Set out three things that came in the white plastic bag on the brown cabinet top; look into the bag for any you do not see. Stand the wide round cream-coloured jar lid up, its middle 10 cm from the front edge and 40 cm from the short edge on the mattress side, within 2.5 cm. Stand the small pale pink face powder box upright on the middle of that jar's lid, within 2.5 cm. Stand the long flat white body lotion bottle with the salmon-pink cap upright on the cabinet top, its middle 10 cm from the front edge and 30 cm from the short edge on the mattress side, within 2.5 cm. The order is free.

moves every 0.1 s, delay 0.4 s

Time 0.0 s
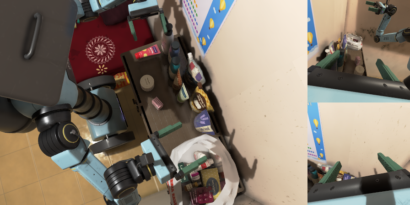C580 R526663251588514546547458422110e472725200 L496713352527516405404495472110e420749402

hold
R500498500 L500498500
R500493500e500493500 L500493500e500493500
R500487500e500487501 L500487500e499486500
R500481500e500482500 L500482500e500481500
R500477500e501476498 L500477500e501479501
R500475500e501474497 L500475500e502478501
R500478500e501478499 L500478500e501479500
R500480500e500481501 L500480500e500480500
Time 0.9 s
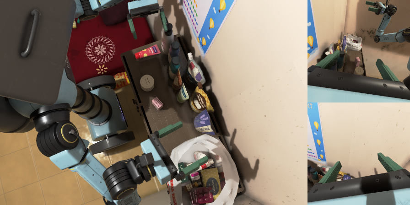C580 R526658251588514546547458422110e472720200 L496708352527516405404495472110e420744403

R500481500e500481501 L500480500e500480500
R500480500e500480500 L500480500e500480500
R500480500e500480500 L500480500e500480500
R500480500e500480500 L500480500e500480500
R500481500e500481500 L500481500e500481500
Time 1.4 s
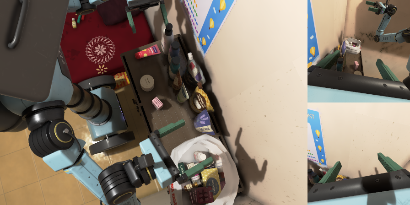C580 R526645251588514546547458422110e473707199 L496695352527516405404495472110e421732403

R500481500e500482500 L500482500e499481500
R500480500e500480500 L500480500e500480500
R500481500e500481500 L500480500e500480499
R500481500e500481501 L500481500e500480499
R500484500e499485502 L500485500e498482499
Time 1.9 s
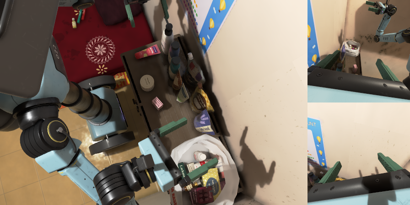C580 R526634251588514546547458422110e473696199 L496684352527516405404495472110e421721403

R500490500e498491503 L500490500e497486499
hold
R500499500
hold
R500499500
